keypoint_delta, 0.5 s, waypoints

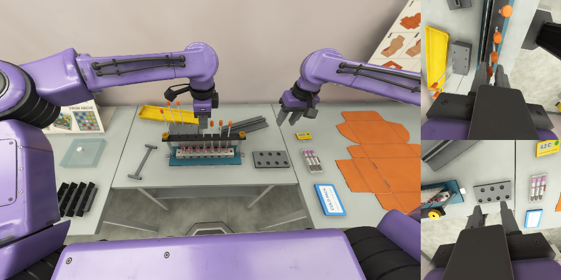R 276 427 370, 0 100 0, 100 0 5, 37. L -24 404 345, -1 100 0, 3 0 -100, 20. Base. Head -3 56. Camera 649, 0 83 56, 100 0 0

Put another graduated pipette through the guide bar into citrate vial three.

R500500500 L453461560500500495500500505 B500500500 E500500
